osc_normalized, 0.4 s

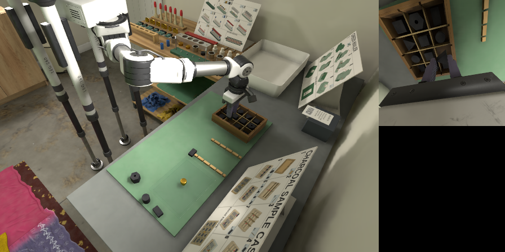R 764 119 888, 0 1 -100, -17 -99 -1, 28. Base. Camera 995 -563 1526, -38 58 -72, 82 56 2

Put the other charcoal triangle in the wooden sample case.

[-0.007, 0.001, -0.132, -0.001, 0.000, -0.014, 0.53, 0.000, 0.000, 0.000]
